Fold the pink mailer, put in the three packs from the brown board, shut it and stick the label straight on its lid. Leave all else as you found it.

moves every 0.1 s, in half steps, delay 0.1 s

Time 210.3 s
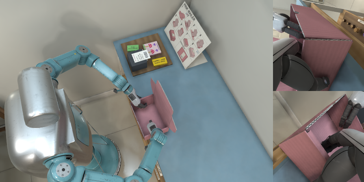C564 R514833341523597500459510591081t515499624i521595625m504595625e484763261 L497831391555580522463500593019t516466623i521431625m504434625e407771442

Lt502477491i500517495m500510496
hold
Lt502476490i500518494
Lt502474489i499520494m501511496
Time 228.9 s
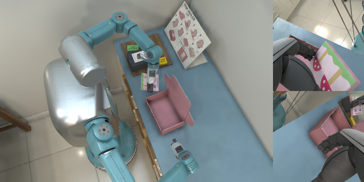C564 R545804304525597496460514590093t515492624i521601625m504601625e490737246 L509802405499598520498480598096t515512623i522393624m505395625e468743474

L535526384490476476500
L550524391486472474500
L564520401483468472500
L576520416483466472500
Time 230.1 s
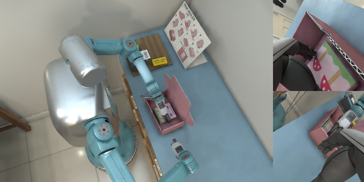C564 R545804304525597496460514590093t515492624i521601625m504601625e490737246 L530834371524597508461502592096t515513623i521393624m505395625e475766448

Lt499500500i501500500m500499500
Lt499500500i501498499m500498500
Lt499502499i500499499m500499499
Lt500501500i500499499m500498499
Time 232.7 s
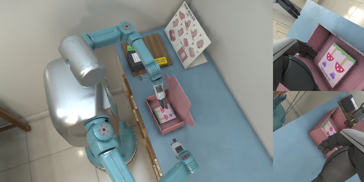C564 R545804304525597496460514590093t515492624i521601625m504601625e490737246 L522807393512598514472490595096t515516621i521390622m505390623e470746470

L472494624500516517500i500506503m499505502
L475502626497516515500t500494502i500508503m500507501
L483510626493512510500t500494501i500505502
L493518625489508505500t500494501i500505501m500505500e442508543
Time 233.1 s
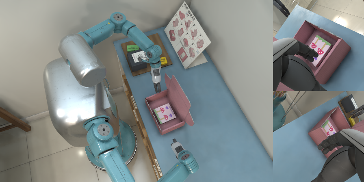C564 R545804304525597496460514590093t515492624i521601625m504601625e490737246 L516806419503599512484489598096t516509624i521397625m504396625e457746483

L508524624488504497500i500505500m500505500
L522524621489500488500t499496500m500505500
L533528616492496480500i500503499m500505500
L540532612498492474500t500497500i500504500m500505500
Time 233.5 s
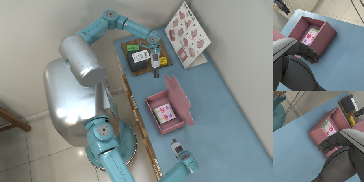C564 R545804304525597496460514590093t515492624i521601625m504601625e490737246 L519811445508600503486498599085t515503625i521403625m504402625e448750488

L537542610501486474500t500497499i500505500m500505500
L529544604503484478500i500505500m500505500e483518503
L516530566502488487500t500497500m500504500
Lt500492501i500506501m500504500
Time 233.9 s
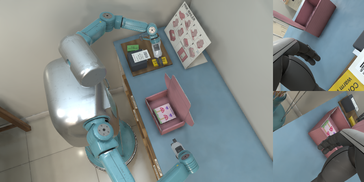C564 R545804304525597496460514590093t515492624i521601625m504601625e490737246 L526819467524597504477502597075t515499624i521408625m504408625e444754489

L502502501t501484501i500511501m500506500
L501500498503500499500t500499500i501500500m500501500
Lt500504499m500499500
L500500500i500494499m500497500
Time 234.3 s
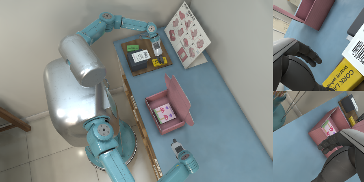C564 R545804304525597496460514590093t515492624i521601625m504601625e490737246 L527819468526597505476502597062t515490625i521414626m504412625e444754489

L500506500
L499536504
L500564507
L499566504
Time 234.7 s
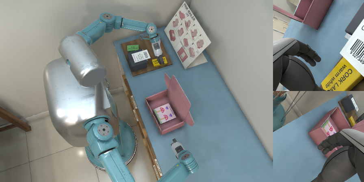C564 R545804304525597496460514590093t515492624i521601625m504601625e490737246 L527824468525597505476501597071t515496624i521410625m504410625e445757487

L501550503
L500526500
hold
hold
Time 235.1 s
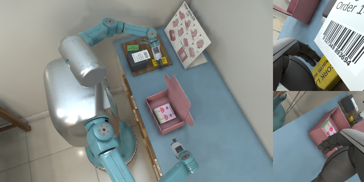C564 R545804304525597496460514590093t515492624i521601625m504601625e490737246 L527833469525597505476502597071t515496624i521410625m504410625e447761485

L499500502t500496500i500504500m500503500
Lt500490500i500509500m500508500
Lt500486500i500513500m500512500
Lt500488500i500501500m500512500
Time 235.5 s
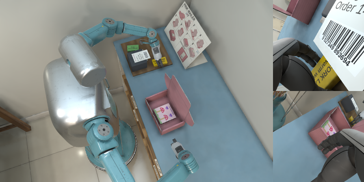C564 R545804304525597496460514590093t515492624i521601625m504601625e490737246 L527833469526597505476502597056t515488624i521417625m504417625e446761485

Lt500496500i500503500m500501500
Lt501482497i500512499m500504499
Lt502467492i500524496m500509498
Lt503460488i500528494m500514497
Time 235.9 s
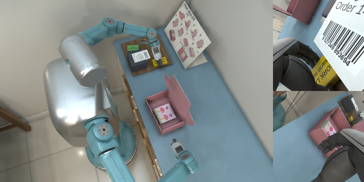C564 R545804304525597496460514590093t515492624i521601625m504601625e490737246 L527833469526597505476502597049t515483624i521420625m504419625e446761485

hold
Lt504459486i499531492m500517496
hold
Lt504461487i499529493
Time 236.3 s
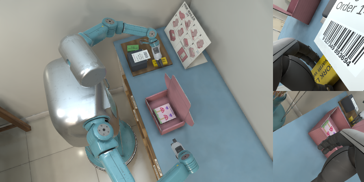C564 R545804304525597496460514590093t515492624i521601625m504601625e490737246 L527833469526597505476502597047t515483624i521421625m504420625e446761485

Lt504463488i499526494m500515496
L500498500t503469491i499522495m501512497
L503476502t503472493i500520496m501511497
L508446503t502474494i500518497m501510498
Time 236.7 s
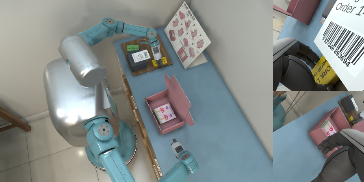C564 R545804304525597496460514590093t515492624i521601625m504601625e490737246 L527831469525597505476501597048t515483624i521421625m504420625e446760485

L511414502t502475494e495456521
L509396497t501476495i499517497m500509498e494446523
L505390475501506503500e498446518
L499396451501512506500t502472494i499519497m500510498e505452511
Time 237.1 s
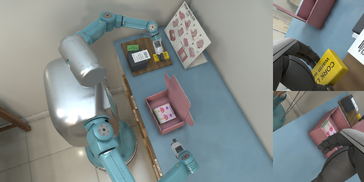C564 R545804304525597496460514590093t515492624i521601625m504601625e490737246 L528811467525597505477501597048t515484624i521421625m504420625e445750490

L489420430502516511500t502469492i500521496m500511498e513464502
L476448418503516517500t503467491i500522495m500512497e519472496
L452474410505516525500t503466490i500523495e518478495
L435490408507514529500e516482494
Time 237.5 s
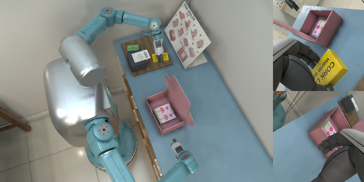C564 R545804304525597496460514590093t515492624i521601625m504601625e490737246 L522798451514599506489496599048t515484624i521421625m504421625e448743490

L433500402511514527500
L444506394514512522500
L459510385514508515500t503468491i499522495
L477510381511502505500t502469492i499521496m500511498
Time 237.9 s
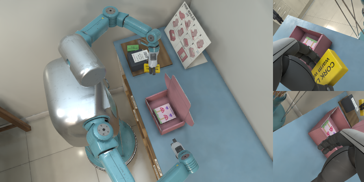C564 R545804304525597496460514590093t515492624i521601625m504601625e490737246 L510799429499599515498485599048t515484624i522421625m504421625e455741485

L495508378506496494500e555496458
L510508381502490487500t502471493i499520496m500510498e553500454
L523512383498486482500i499519496e552506448
L534516385492480480500t502472494e548516443
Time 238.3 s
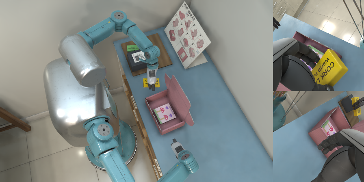C564 R545804304525597496460514590093t515492624i521601625m504601625e490737246 L511802403506598519491482598048t515484624i521421625m504421625e467741475

L542522391489476481500i499519497e545522441
L549528395487474479500
L562526402484472477500
L570524414482470476500
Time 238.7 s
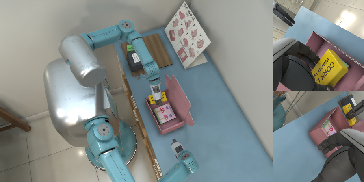C564 R545804304525597496460514590093t515492624i521601625m504601625e490738246 L522807381517598513471493595048t515484625i520421625m504421625e476747461

L554544445486478481500t502471493
L528570476492488490500t502470492i500520496
L512588496
L504592501499498497500t502468491i500521495m501511497
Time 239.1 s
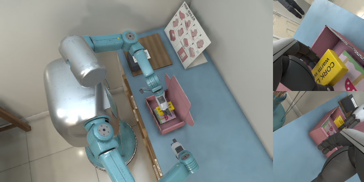C564 R545804304525597496460514590093t515492624i521601625m504601625e490737246 L530820373523597509461501592048t515484624i521421625m504421625e477758453

L502572501t502467491i500522495
L499548502t502475494i500517497m500509498e494520491
L501524503t501491499i500505500m500503500
Lt500501500i499499500m499499500
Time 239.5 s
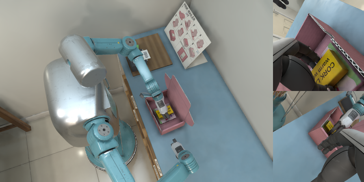C564 R545804304525597496460514590093t515492624i521601625m504601625e490737246 L530831372524597509460502592049t515485624i521422625m504421625e475764451

Li499498500m500498500
Lt500501500i500498500m500498500
Lt500501500i500497500m500498500
Lt500506500i500494500m500495500
Lt500511500i500488500m500490500
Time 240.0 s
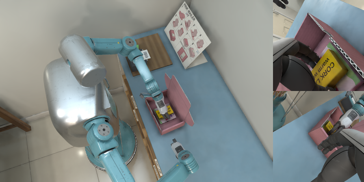C564 R545804304525597496460514590093t515492624i521601625m504601625e490737246 L530831373524597509460502592056t515488625i521418625m504417625e475764451

Lt500512500i500487500m500493500
Lt501509499i501489499m500497500
Lt501505499
Lt500499500
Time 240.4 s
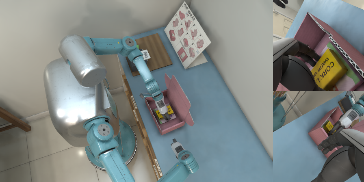C564 R545804304525597496460514590093t515492624i521601625m504601625e490737246 L530831373524597509460502592077t515500624i521404625m504411626e475764451

Lt500496500i500503500
Li500506501
Lt500497500i500507501
L500494500i500506501
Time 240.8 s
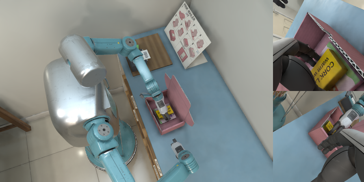C564 R545804304525597496460514590093t515492624i521601625m504601625e490737246 L530831373524597509460502592072t515497624i521408625m504411626e475764451

L500468500i500505500
L500436500i500502500
L500410500i500499500
L496402507501498503500
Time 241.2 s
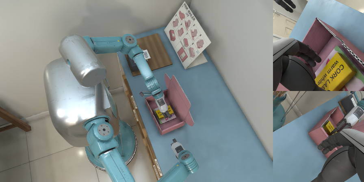C564 R545804304525597496460514590093t515492624i521601625m504601625e490737246 L530819373525597509460502592069t515496624i521412626m504411626e477758453

L478414536501484513500i500499500
L461432565500468522500e484454556
L452442586502458526500
L449444593505454525500
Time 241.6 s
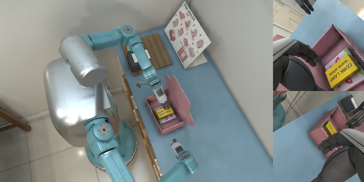C564 R545804304525597496460514590093t515492624i521601625m504601625e490737246 L522803385510599513443495582070t515496624i521411626m504411626e474748464

L449448593506450523500
L452448593507448522500t500499500
L456452591508446517500i500501500m500501500
L458458587509446516500e464458546
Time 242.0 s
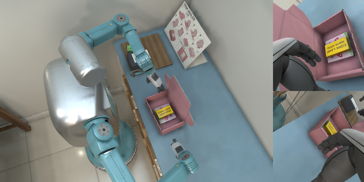C564 R545804304525597496460514590093t515492624i521601625m504601625e490737246 L511792405491598517419483556069t515495624i521411626m504411626e466741477

L466466586509446511500
L479472585507446507500t500499500
L488476581507444504500
L494480580506444502500
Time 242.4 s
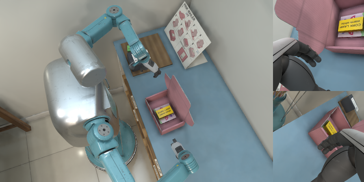C564 R545804304525597496460514590093t515492624i521601625m504601625e490738246 L506785422479597515405476519068t515495624i521412626m504412626e458735485

L500484579506446499500
L505486578505446496500i500501500m500501500
L509486576504446493500
L510488574503446492500
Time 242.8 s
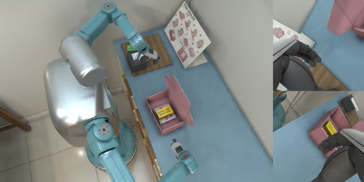C564 R545804304525597496460514590093t515492624i521601625m504601625e490738246 L506782439476597509405479479067t515494624i521412626m504412626e451734489

L512490576503446492500e477490513
L513492574502446489500t500499500
L513490574502446487500
L511490573501448484500
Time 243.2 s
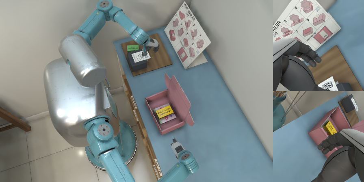C564 R545804304525597496460514590093t515492624i521601625m504601625e490737246 L509780455482598501419486443066t515494624i521413626m504412626e446732492

L511488573501448484500
L510486572502448482500i500501500m500501500
L508490570503450485500
L502496569504454491500
